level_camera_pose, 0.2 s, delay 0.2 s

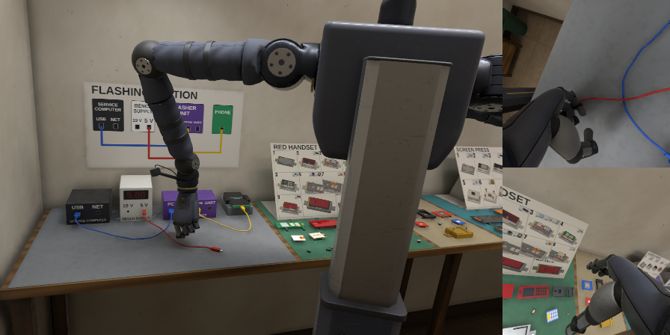R 499 225 1205, 0 100 0, 18 0 98, 96, tips 15 -12 123, 21 106 124, 4 106 125, -13 107 122, -28 104 102. L -162 507 1029, 14 85 51, 8 -52 85, 13, tips 17 -27 106, 18 -66 108, 6 -43 74, -10 -40 66, -21 -39 60. Base. Camera 1341, 2 27 96, 100 -8 0
R625556551500600500518500598096t500500500i500500500m500500500r500500500l500500500 L459627507514585551508448585013t500500500i500500500m500500500r500500500l500500500 B500500500

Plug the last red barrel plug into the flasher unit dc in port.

L473627500492585552431458559013l501500499
